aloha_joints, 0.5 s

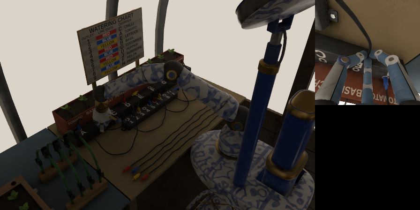R joints -22 54 22 65 -34 57 -27, 616 311 70, 25 -6 -97, 21 98 -1, 6, tips 0 -9 148, 10 6 148, -10 6 149. Torso joints 489. Base. Camera -322 887 1037, 55 -57 -62, -73 -68 -1
[-0.385, 0.935, 0.378, 1.141, -0.591, 0.998, -0.470, 0.04, 0.000, -0.009, 0.148, 0.010, 0.006, 0.148, -0.010, 0.006, 0.149, 0.489, 0.000, 0.000, 0.000]

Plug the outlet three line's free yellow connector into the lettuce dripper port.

[-0.383, 0.935, 0.377, 1.145, -0.592, 0.994, -0.470, 0.00, 0.000, 0.006, 0.141, -0.005, -0.003, 0.139, 0.007, -0.004, 0.139, 0.489, 0.000, 0.000, 0.000]
